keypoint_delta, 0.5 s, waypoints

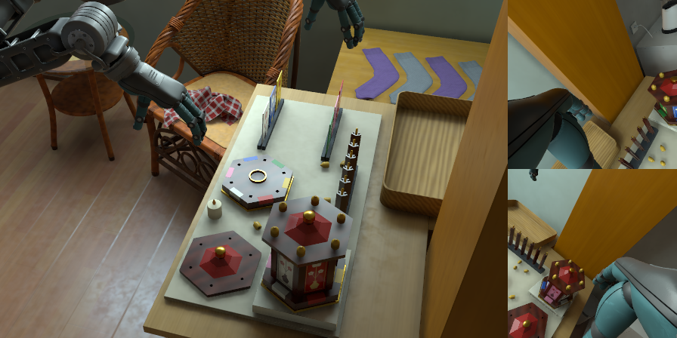R -158 677 838, 0 100 -1, 98 -1 -18, 96, tips 15 -12 123, 21 106 124, 4 106 125, -13 107 122. L 164 682 1172, 0 100 0, -77 0 64, 96, tips 15 12 123, 21 -106 124, 4 -106 125, -13 -107 122. Base. Camera 1165, 0 68 73, 100 1 0

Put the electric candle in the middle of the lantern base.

R500500501500500499500501499t500500500 L500500501500500499500499499 B491496369
